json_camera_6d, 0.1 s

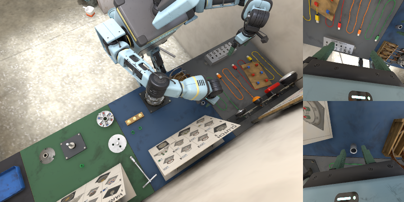R 328 8 1079, 1 38 93, -73 -63 26, 48. L 486 -297 969, 3 37 93, -82 54 -19, 110. Base. Camera 1053, -1 -37 -93
{"right": {"position": [0.328, 0.008, 1.079], "rotation": [-0.683, 0.678, -0.270, -0.730, -0.630, 0.264], "gripper": 0.048}, "left": {"position": [0.486, -0.297, 0.969], "rotation": [0.573, 0.755, -0.319, -0.819, 0.540, -0.192], "gripper": 0.110}, "base": [0.000, 0.000, 0.000]}

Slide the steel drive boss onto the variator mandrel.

{"right": {"position": [0.328, 0.012, 1.089], "rotation": [-0.683, 0.679, -0.270, -0.730, -0.630, 0.265], "gripper": 0.048}, "left": {"position": [0.486, -0.297, 0.969], "rotation": [0.573, 0.755, -0.319, -0.819, 0.540, -0.192], "gripper": 0.110}, "base": [0.000, 0.000, 0.000]}
